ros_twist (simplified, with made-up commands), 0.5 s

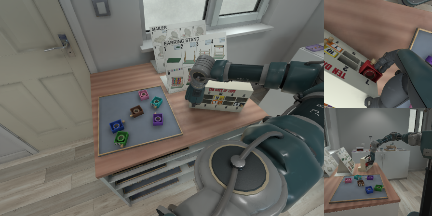R 310 -572 954, 45 -70 -56, -30 47 -83, 62, tips 15 7 124, 24 84 125, 6 85 125, -10 40 67, -22 39 59. Base. Head -50 48. Camera 100 -64 1421, 43 -51 -74, -77 -64 0

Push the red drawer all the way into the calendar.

twist: {linear: {x: -0.005, y: 0.006, z: 0.015}, angular: {x: 0.06, y: 0.04, z: 0.00}}
gripper: {position: 0.036}
thumb: {thumb_x: 0.001, thumb_y: 0.005, thumb_z: -0.001}
index: {index_x: 0.000, index_y: -0.003, index_z: 0.000}
middle: {middle_x: 0.000, middle_y: -0.002, middle_z: 0.000}
ring: {ring_x: 0.000, ring_y: 0.000, ring_z: 0.000}
little: {little_x: 0.000, little_y: 0.000, little_z: 0.000}
cmd_vel: {linear: {x: 0.000, y: -0.001}, angular: {z: 0.000}}
head: {pan: 0.00, tilt: 0.00}
